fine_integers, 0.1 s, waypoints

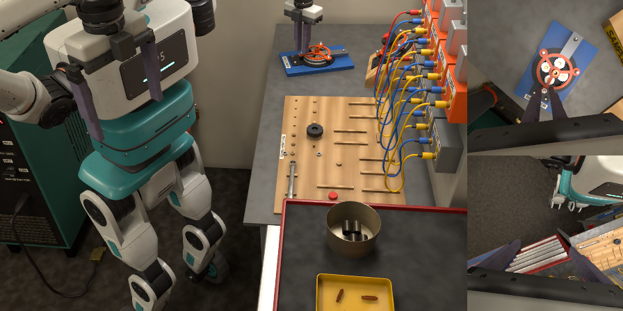R 330 -230 450, 0 0 -100, 0 100 0, 128. L 99 688 66, -1 0 -100, 100 -8 -1, 21. Base. Camera 944 -629 954, -51 55 -66, 77 63 -7
32991,-22989,44993,5,-31408,18,12800,9902,68795,6598,-23064,-21241,36,2116,0,0,0

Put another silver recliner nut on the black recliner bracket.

32974,-23035,44949,5,-31411,8,12800,12712,65058,7960,-20634,-23608,41,2116,7,-8,-3
